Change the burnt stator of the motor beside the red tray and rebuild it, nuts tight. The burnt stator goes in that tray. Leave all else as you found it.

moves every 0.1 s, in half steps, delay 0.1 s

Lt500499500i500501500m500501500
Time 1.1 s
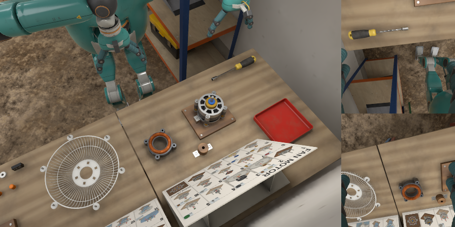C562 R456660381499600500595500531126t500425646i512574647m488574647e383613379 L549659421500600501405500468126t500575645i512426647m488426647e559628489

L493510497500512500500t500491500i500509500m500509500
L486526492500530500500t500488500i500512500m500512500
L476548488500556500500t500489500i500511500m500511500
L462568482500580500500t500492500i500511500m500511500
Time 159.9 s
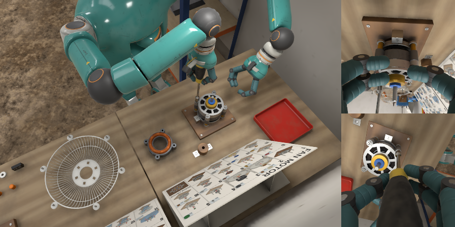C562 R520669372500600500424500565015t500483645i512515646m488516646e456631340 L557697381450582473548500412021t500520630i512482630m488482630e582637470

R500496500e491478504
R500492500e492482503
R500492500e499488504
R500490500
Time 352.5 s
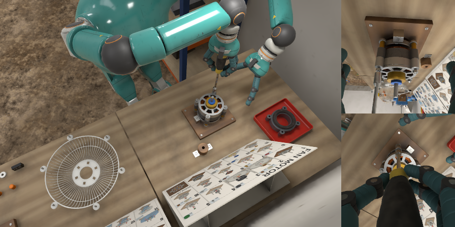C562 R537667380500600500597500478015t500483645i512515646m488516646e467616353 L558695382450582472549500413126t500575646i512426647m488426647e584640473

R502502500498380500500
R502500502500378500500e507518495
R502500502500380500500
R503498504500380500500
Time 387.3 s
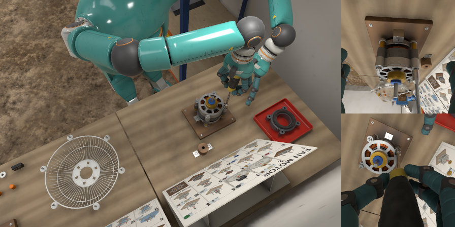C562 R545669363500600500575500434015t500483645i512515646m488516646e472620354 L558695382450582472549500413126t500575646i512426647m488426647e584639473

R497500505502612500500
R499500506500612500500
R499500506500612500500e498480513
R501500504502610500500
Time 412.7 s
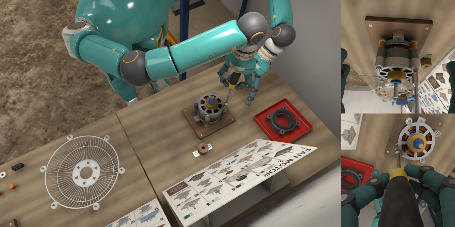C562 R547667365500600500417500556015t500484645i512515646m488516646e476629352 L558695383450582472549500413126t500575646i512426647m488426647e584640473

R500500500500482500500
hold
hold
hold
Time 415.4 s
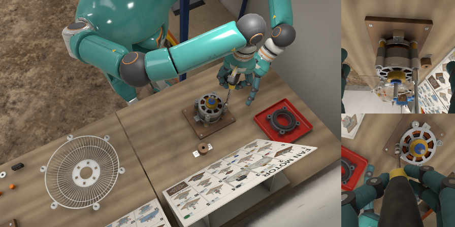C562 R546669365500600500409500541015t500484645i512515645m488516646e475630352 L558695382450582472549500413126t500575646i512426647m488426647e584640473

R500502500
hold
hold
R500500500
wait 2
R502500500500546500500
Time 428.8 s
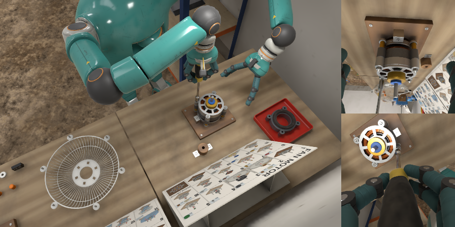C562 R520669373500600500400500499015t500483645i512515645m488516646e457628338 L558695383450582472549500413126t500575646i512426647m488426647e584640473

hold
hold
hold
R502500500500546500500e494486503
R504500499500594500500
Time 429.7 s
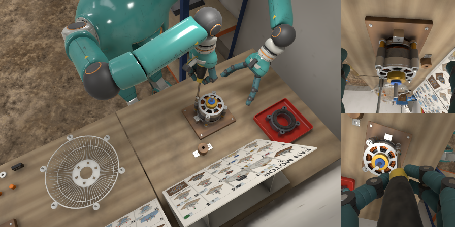C562 R521669373500600500434500575015t500484645i512515645m488516646e456624339 L558695382450582472549500413126t500575646i512426647m488426647e584640473

R501500496500614500500
R501500496500612500500e491478508
R499500494502612500500
R499498494500612500500e489476508
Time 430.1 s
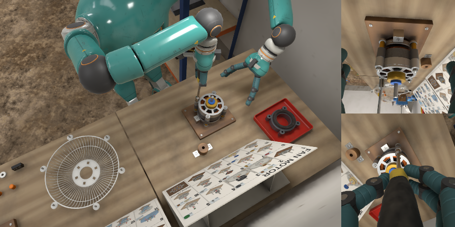C562 R521669372500600500512500599015t500483645i512515645m488516646e454620341 L558695382450582472549500413126t500575646i512426647m488426647e584640473

R499498496500612500500
R497498496500612500500e490476510
R495500497502614500500
R495500497500614498500e488474510
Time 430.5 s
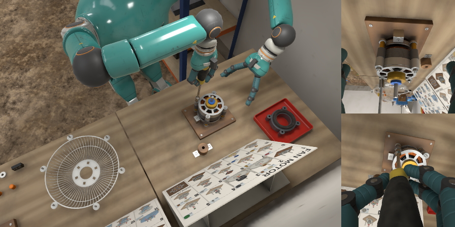C562 R521669371500600500582500557015t500483645i512515645m488516646e452615343 L558695383450582472549500413126t500575646i512426647m488426647e584640473

R496500499500612500500
R496500501500612500500e488474514
R494500501500612500500
R494498503500612498500e489472516
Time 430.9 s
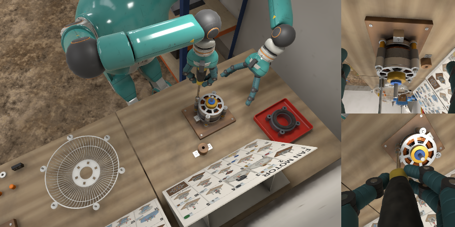C562 R520669370500600500597500477015t500483645i512515645m488516646e450610345 L558696382450582472549500413126t500575646i512426647m488426647e584640473

R496498503502612498500
R496500503502612500500
R496500503500612500500e497488509
R499500506500612500500e499494504
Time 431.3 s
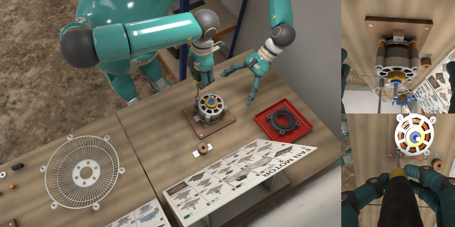C562 R519669371500600500548500412015t500483645i512515645m488516646e448605348 L558695382450582472549500413126t500575646i512426647m488426647e584639473

R499500506500612500500e500498502
R499500504500614500500e502502500
R501500506500614500500
R503500506502604500500
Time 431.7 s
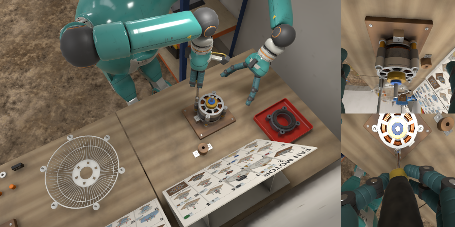C562 R519669372500600500466500406015t500483645i512515645m488516646e448604349 L558695382450582472549500413126t500575646i512426647m488426647e584639473

R503498504500566500500
R500498500500524500500
R500500500
hold
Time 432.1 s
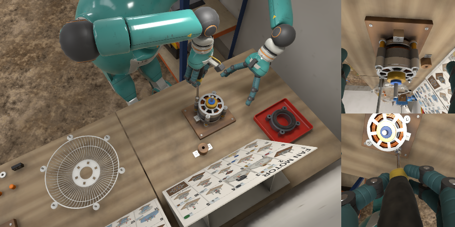C562 R519669373500600500432500427015t500484645i512515645m488516646e448602351 L558695382450582472549500413126t500575646i512426647m488426647e584639473

R500498500
R498490500
R498484500500492500500
R496488501500450500500
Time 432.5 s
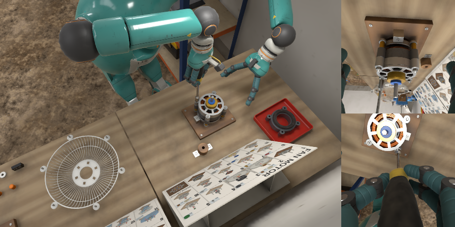C562 R519668373500600500434500425015t500483645i512515645m488516646e448602351 L558695382450582472549500413126t500575646i512426647m488426647e584639473

R497496496500406500500e505536471
R499500492500384500500
R501500492500382500500
R501498494498380500500e507528482
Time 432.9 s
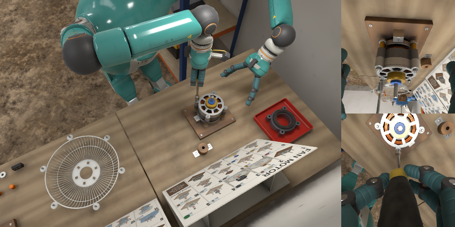C562 R518667372500600500495500400015t500483645i512515645m488516646e448607346 L558695382450582472549500413126t500575646i512426647m488426647e584639473

R501500496498380500500
R503500495500380500500e510524488
R505500495500380500500e506518491
R504500497500382500500e507514495
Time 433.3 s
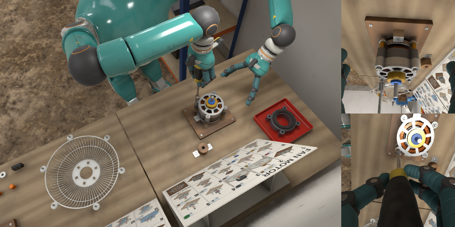C562 R519667371500600500575500434015t500483645i512515645m488516646e450614343 L558695382450582472549500413126t500575646i512426647m488426647e584639473

R504500499500384500500
R506500499498384500500e511522492
R506498501498382500500
R507500503498380500500e513520496
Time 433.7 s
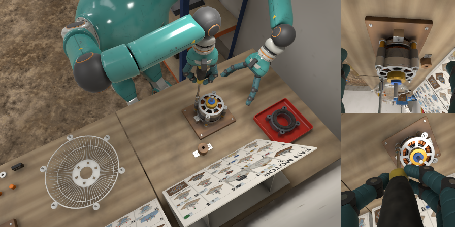C562 R520667370500600500599500515015t500483645i512515645m488516646e452618341 L558695382450582472549500413126t500575646i512426647m488426647e584639473

R505502503500380500500
R503498504500380500500
R503498504500380500500e511520496
R503500506498380500500
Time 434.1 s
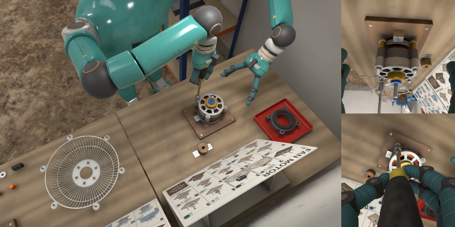C562 R521667371500600500550500587015t500483645i512515645m488516646e455623339 L558695382450582472549500413126t500575646i512426647m488426647e584640473

R501500506498380500500e512518498
R499500506500380500500
R497500505500380500500e508518497
R497502505498380500500e504508499
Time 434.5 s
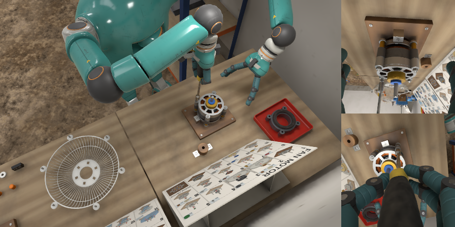C562 R521667372500600500453500588015t500483645i512515645m488516646e457628338 L558695382450582472549500413126t500575646i512426647m488426647e584640473

R497498505498382500500e496494501
R497496505500398500500e496488503
R496500501500420500500
R498500500500444500500
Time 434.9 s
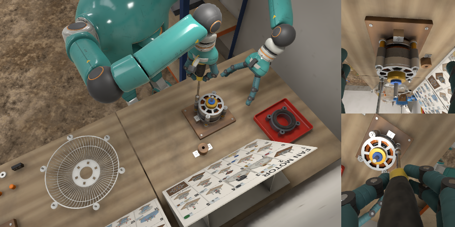C562 R521667373500600500408500538015t500483645i512515645m488516646e457627339 L558695383450582472549500413126t500575646i512426647m488426647e584639473

R500500500500464500500
R500500500500480500500
hold
hold
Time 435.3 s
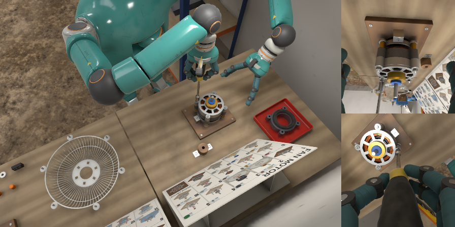C562 R520667373500600500401500515015t500483645i512515645m488516646e457629338 L558695383450582472549500413126t500575646i512426647m488426647e584640473

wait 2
R500502500
R500504500e498496500
R500506500e498496500
R500506500
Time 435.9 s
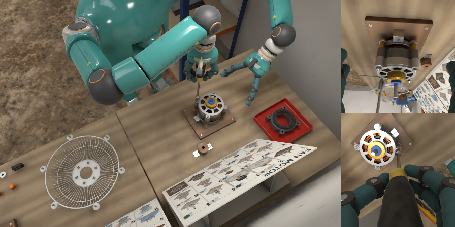C562 R520668373500600500401500515015t500483645i512515645m488516646e457629338 L558695382450582472549500413126t500575646i512426647m488426647e584639473

R500506500
hold
R500500500
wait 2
R502500500500548500500
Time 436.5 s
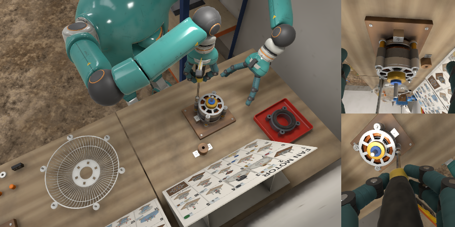C562 R520669373500600500401500515015t500483645i512515645m488516646e457629338 L558695382450582472549500413126t500575646i512426647m488426647e584639473

R504500499500598500500e495482505
R504500499500618500500
R504498497500618500500e495478507
R503498495502618500500
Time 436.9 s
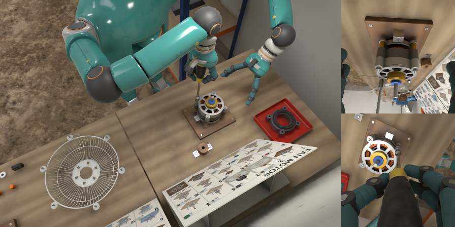C562 R521669373500600500425500567015t500483645i512515645m488516646e456627339 L558695382450582472549500413126t500575646i512426647m488426647e584640473

R501500494502620500500e487476504
R501500494500618500500
R499498496500618500500
R499500496502618500500e489478506
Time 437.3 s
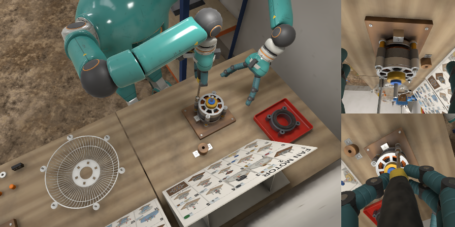C562 R521669372500600500504500600015t500484645i512515645m488516646e455622340 L558695382450582472549500413126t500575646i512426647m488426647e584640473

R497500496502618500500
R495498497500618500500e488472510
R495498497500620500500
R496498499502618500500
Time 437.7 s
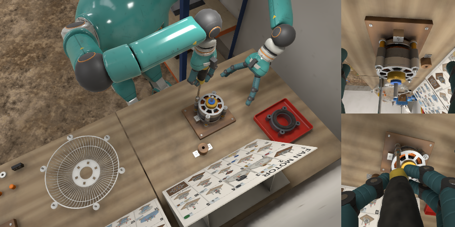C562 R521669371500600499586500551015t500484645i512515645m488516646e452615342 L558695382450582472549500413126t500575646i512426647m488426647e584640473

R494500499502618500500e488474510
R494500499500618500500
R494498501500618500500e488472514
R494500503502618500500
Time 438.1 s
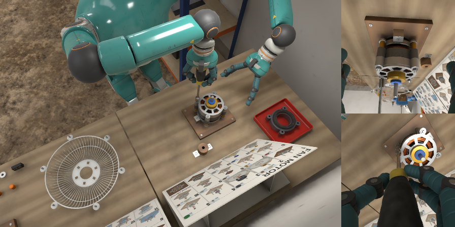C562 R520669371500600500594500466015t500484645i512515645m488516646e449610345 L558695382450582472549500413126t500575646i512426647m488426647e584639473

R496500503502620500500e491472518
R497498505500618500500
R497498507500618500500e494470523
R499500506502618500500
